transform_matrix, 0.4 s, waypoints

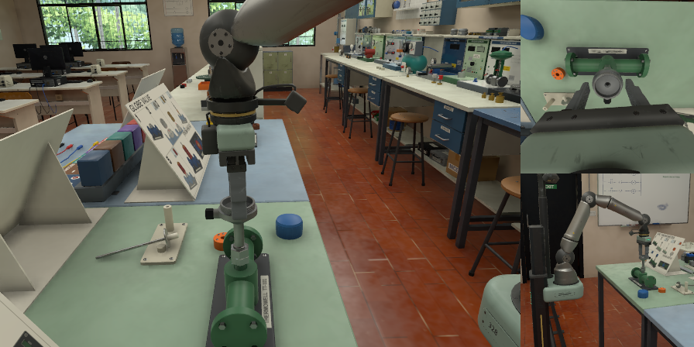R 530 -85 192, 0 0 -100, -10 99 0, 67. Camera 499 429 428, -1 -93 -36, -100 2 -2
matrix: -0.995 -0.103 0.000 0.530 -0.103 0.995 0.000 -0.085 0.000 0.000 -1.000 0.192; gripper: 0.067

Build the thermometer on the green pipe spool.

matrix: -0.894 -0.440 0.083 0.540 -0.444 0.896 -0.033 -0.106 -0.060 -0.067 -0.996 0.224
